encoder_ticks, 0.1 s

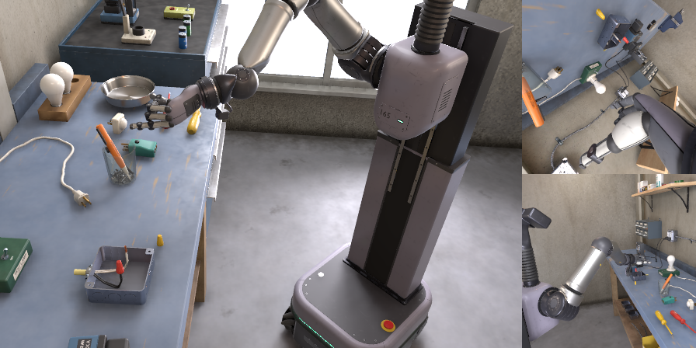R joints 141 15 18 88 45 43 -148, 685 -244 1110, 52 -84 -14, 83 53 -15, 61, tips 12 -10 103, 13 89 104, 5 37 62, -9 34 55. Torso joints 724. Camera 1137 507 1612, -58 -54 -60, -72 70 7
3651,2220,2252,3054,2559,2533,363,61,12,-10,103,13,89,104,5,37,62,-9,34,55,724

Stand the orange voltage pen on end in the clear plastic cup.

done
